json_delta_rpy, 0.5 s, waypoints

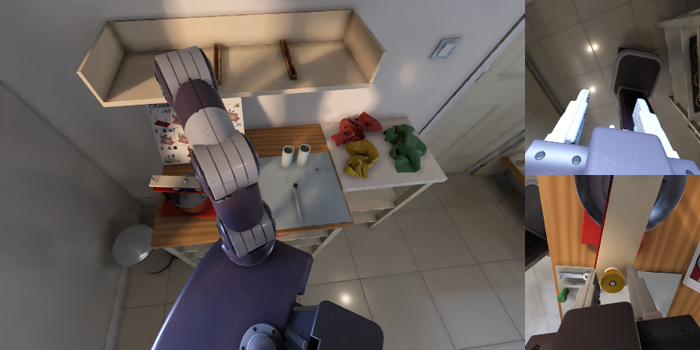R 294 -379 194, 0 0 -100, 71 -71 0, 38. L 260 249 293, 0 0 -100, 0 -100 0, 60. Base. Head -67 58. Camera -31 -64 901, 21 -49 -85, -92 -40 0

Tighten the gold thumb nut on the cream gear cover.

{"right": {"position": {"x": -0.2, "y": 0.4, "z": -0.4}, "rotation": {"roll": 0.2, "pitch": 0.0, "yaw": 62.9}}, "left": {"position": {"x": -0.1, "y": 0.0, "z": 0.0}}, "base": {"forward": 0.2, "left": 0.0, "turn_left": 0.0}, "head": {"pan": 0.1, "tilt": 0.0}}
